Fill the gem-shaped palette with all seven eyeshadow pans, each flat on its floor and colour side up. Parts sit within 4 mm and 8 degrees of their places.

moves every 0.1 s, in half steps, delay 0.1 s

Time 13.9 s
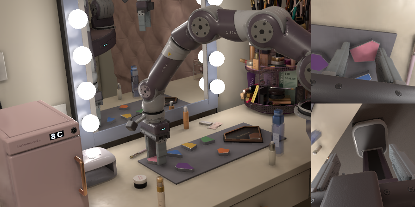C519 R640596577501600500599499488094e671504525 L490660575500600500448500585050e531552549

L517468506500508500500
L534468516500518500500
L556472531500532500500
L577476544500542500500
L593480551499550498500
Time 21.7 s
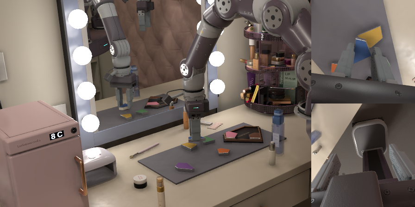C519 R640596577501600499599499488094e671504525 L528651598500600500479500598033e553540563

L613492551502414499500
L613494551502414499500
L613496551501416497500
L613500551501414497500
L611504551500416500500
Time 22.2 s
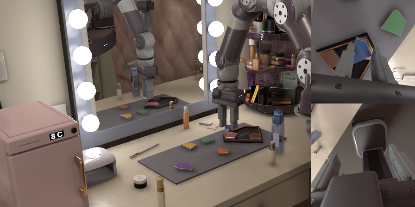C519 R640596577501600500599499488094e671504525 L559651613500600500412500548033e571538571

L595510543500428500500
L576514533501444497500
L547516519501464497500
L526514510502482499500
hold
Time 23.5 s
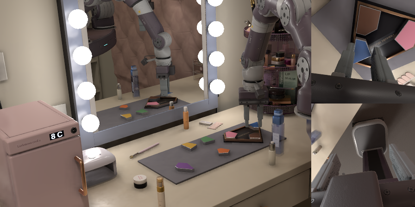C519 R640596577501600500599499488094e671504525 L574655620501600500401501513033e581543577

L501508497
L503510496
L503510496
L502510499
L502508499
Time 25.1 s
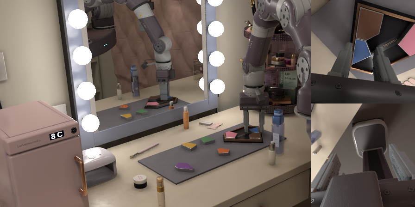C519 R640596577501600500599499488094e671504525 L574659619500600499401500513040e581546578

L494474497500496500500
L482468492500490500500
L460470486500478500510
L435472481500464500500
L413478475500452500500
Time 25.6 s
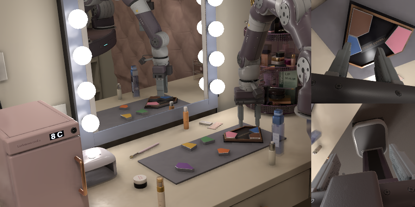C519 R640596577500600500599500488094e671504525 L566652617500600499400500498050e576541574

L400484473500446500500
L395490472500444500500
L394498470501442502500
L403506474501446502500
L421514478501456502500
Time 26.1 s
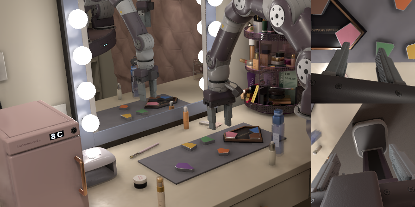C519 R640596577500600500599500488094e671504525 L537652610501600500415501447050e561542569

L447518484500470500500
L472516491498484501500
L486512496499494503500
hold
hold
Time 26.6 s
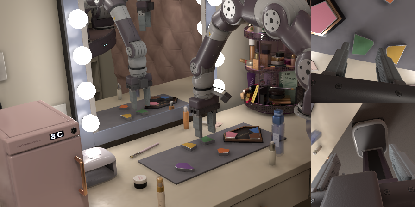C519 R640596577500600500599499488094e671504525 L531655608500600500422500438050e555546569

hold
L503508498
L503520498
L502522499
L502518499503500501500
L502510499
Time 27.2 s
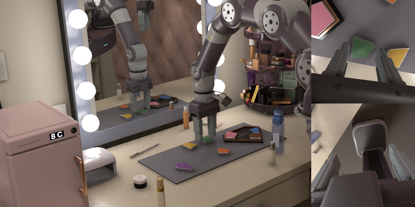C519 R640596577501600500599499488094e671504525 L531659608500600500422500438050e555549570

L503504496500500500487
hold
hold
hold
L502496499
L502488499
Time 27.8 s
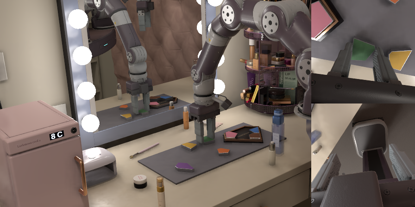C519 R640596577501600500599499488094e671504525 L531660608500600500422500438040e555549570

L503478498500502500500
L508470498500514500500
L515470498500530500500
L522474499500548500500
L530478500500562500500
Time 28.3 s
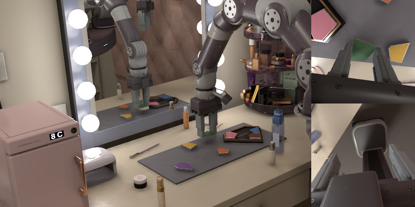C519 R640596577501600500599499488094e671504525 L534654608500600500411500455040e557544569

L537482500500574500500
L538484499500580500500
L538486499500584500500
L538490499500584500500
L538492499500584500500
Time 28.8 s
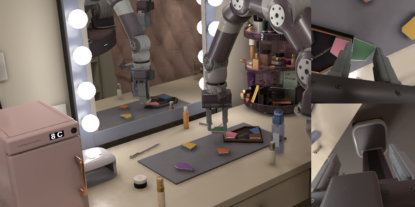C519 R640596577501600500599499488094e671504525 L543651609500600500403500525040e563540569

L538494499500584500500
L539494501500584500500
L538496499500582500500
L538498499500582500500
L538500499500584500500
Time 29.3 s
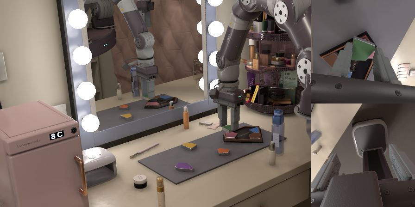C519 R640596577501600500599499488094e671504525 L553650609500600500447500585040e569538569

L539502501500584500500
L537504500500580500500
L532508500500570500500
L527512499500556500500
L517514497500536500500
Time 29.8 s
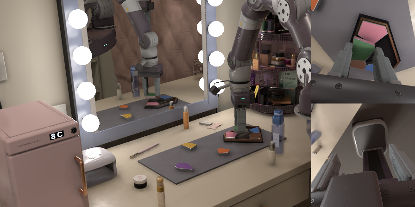C519 R640596577501600500599499488094e671504525 L562653609500600500514500599040e574538571

L510512497500520500500
L506506499502510499500
hold
hold
hold
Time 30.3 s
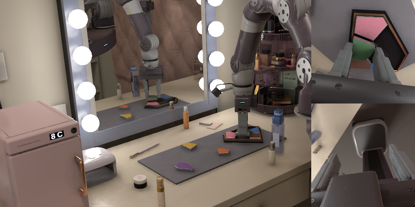C519 R640596577501600500599499488094e671504525 L563655609500600500521500598040e574539572

L501500497
L501502497498498501500
L501506497
L502508499
L501508497
L501508497
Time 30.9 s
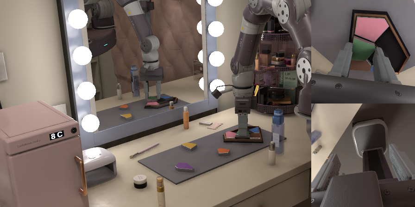C519 R640596577501600500599499488094e671504525 L563657609500600499520501598040e574541573

L501510497
L502508499
L503504496
hold
hold
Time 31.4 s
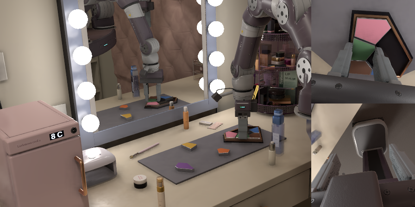C519 R640596577501600500599499488094e671504525 L563659609500600500520500598040e574542573

L501498497500500500510
L501498497500500500507
hold
L502490499
L501480497
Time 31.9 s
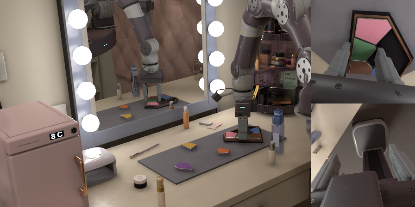C519 R640596577501600500599499488094e671504525 L563658609500600499520501598047e574542573

L494470490500498500500
L483464477500494500500
L466466455500490500500
L451474436500486500500
L440484421500484500500
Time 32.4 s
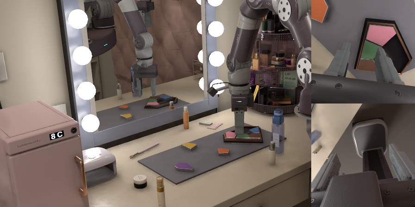C519 R640596577500600499599499488094e671504525 L556651601500600500513500599047e570534566

L435494417500482500500
Re500502500 L444508428500484500500e454492475
L457518444498488501500
L474520466
L488518482498496501500
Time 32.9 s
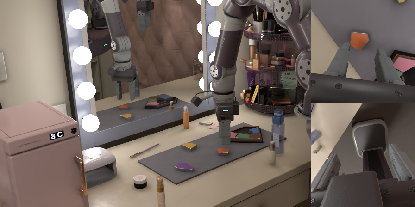C519 R640596577501600499599499488094e671504525 L543654585501600500502500600047e559533560

L498510492
hold
hold
hold
L500508500501500502500
L500520500
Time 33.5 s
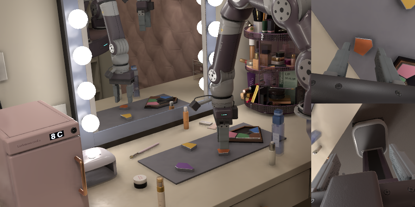C519 R640596577501600500599499488094e671504525 L543655584500600500501500600047e559535561

L501522497
L501518497
L501510497
L502504499
hold
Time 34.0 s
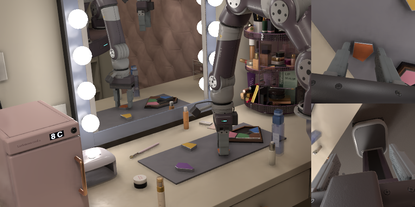C519 R640596577501600500599499488094e671504525 L543660584500600500501500600047e558538562

hold
L502498499500500500486
hold
hold
hold
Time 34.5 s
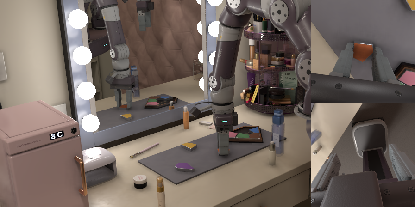C519 R640596577501600500599499488094e671504525 L543660585500600500501500600037e558538562

L501496497
L501486497
L502476499
L508470507500506500500
L516468516500512500500
L527470533500518500500
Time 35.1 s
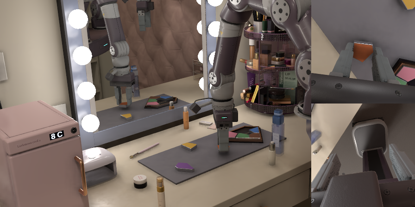C519 R640596576501600500599499488094e671504525 L544655586500600500505500600037e560534561

L537474546500524500500
L545480557500530500500
L547484561502534499500
L548488562502534499500
L548492562502534499500
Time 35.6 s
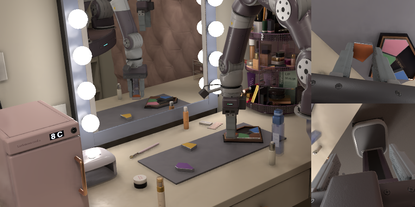C519 R640596577501600500599499488094e671504525 L555650601499600500531500595037e569534567

L548498562500534500500
L547504561502534499500
L541510553502528499500
L532514542502522499500
L520514523502514499500
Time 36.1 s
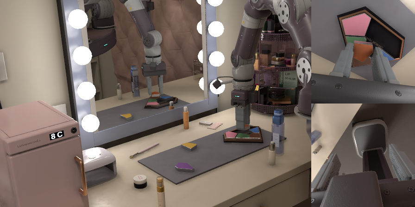C519 R640596577501600500599499488094e671504524 L566652616500600500555501583037e576540574

L510514510502508499500
hold
L502500499500500500500
hold
hold
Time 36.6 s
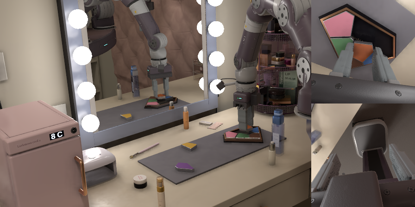C519 R640596577501600500599499488094e671504524 L567654617500600500558500581037e577542576

hold
L501502497
L501506497501500502500
L502508499
L502510499
L501510497
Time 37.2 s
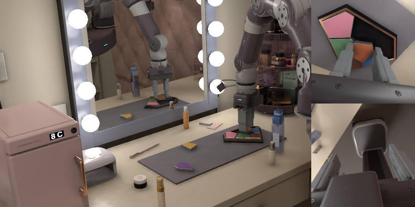C519 R640596577501600500599499488094e671504524 L567657617499600500558500581037e577543576

L501506497
L504502495
L507502492
L507500492
hold
